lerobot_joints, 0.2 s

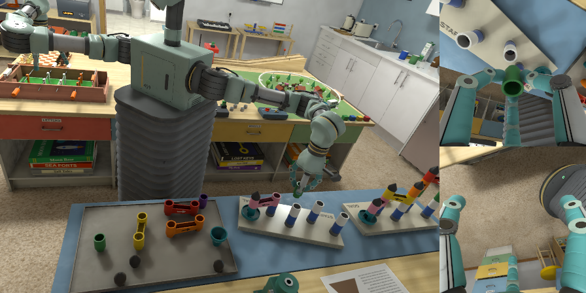R joints 95 25 74 115 36 124 -95, 164 -587 249, 0 0 -100, 0 100 0, 142, tips 0 -82 147, 71 41 147, -71 41 147. L joints 98 125 -85 109 -136 128 -56, 110 639 193, 0 -1 -100, 99 11 0, 25, tips 0 20 145, 18 -10 145, -18 -10 145. Torso joints 331. Base. Camera 906 669 777, -76 -33 -55, -50 85 17
{"right_j1.pos": 95.4, "right_j2.pos": 24.6, "right_j3.pos": 74.4, "right_j4.pos": 115.4, "right_j5.pos": 36.5, "right_j6.pos": 124.0, "right_j7.pos": -94.9, "right_grip.pos": 100, "right_thumb_x.pos": 0.0, "right_thumb_y.pos": -81.8, "right_thumb_z.pos": 146.7, "right_index_x.pos": 70.7, "right_index_y.pos": 40.8, "right_index_z.pos": 146.7, "right_middle_x.pos": -70.7, "right_middle_y.pos": 40.8, "right_middle_z.pos": 146.7, "left_j1.pos": 97.6, "left_j2.pos": 125.2, "left_j3.pos": -85.0, "left_j4.pos": 108.7, "left_j5.pos": -135.7, "left_j6.pos": 127.5, "left_j7.pos": -55.8, "left_grip.pos": 18, "left_thumb_x.pos": 0.0, "left_thumb_y.pos": 20.5, "left_thumb_z.pos": 145.1, "left_index_x.pos": 17.8, "left_index_y.pos": -10.4, "left_index_z.pos": 145.2, "left_middle_x.pos": -17.9, "left_middle_y.pos": -9.9, "left_middle_z.pos": 145.2, "t1.pos": 330.7, "forward.pos": 0.0, "left.pos": 0.0, "turn_left.pos": 0.0}

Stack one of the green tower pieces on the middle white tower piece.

{"right_j1.pos": 95.8, "right_j2.pos": 24.6, "right_j3.pos": 74.2, "right_j4.pos": 115.3, "right_j5.pos": 36.1, "right_j6.pos": 124.1, "right_j7.pos": -94.8, "right_grip.pos": 100, "right_thumb_x.pos": 0.0, "right_thumb_y.pos": -81.8, "right_thumb_z.pos": 146.7, "right_index_x.pos": 70.7, "right_index_y.pos": 40.8, "right_index_z.pos": 146.8, "right_middle_x.pos": -70.7, "right_middle_y.pos": 40.8, "right_middle_z.pos": 146.8, "left_j1.pos": 94.5, "left_j2.pos": 127.6, "left_j3.pos": -85.3, "left_j4.pos": 96.9, "left_j5.pos": -134.0, "left_j6.pos": 122.0, "left_j7.pos": -66.8, "left_grip.pos": 7, "left_thumb_x.pos": 0.0, "left_thumb_y.pos": 2.0, "left_thumb_z.pos": 135.7, "left_index_x.pos": -5.9, "left_index_y.pos": 3.2, "left_index_z.pos": 130.8, "left_middle_x.pos": 5.4, "left_middle_y.pos": 3.4, "left_middle_z.pos": 130.8, "t1.pos": 327.9, "forward.pos": -0.1, "left.pos": 0.1, "turn_left.pos": 0.0}
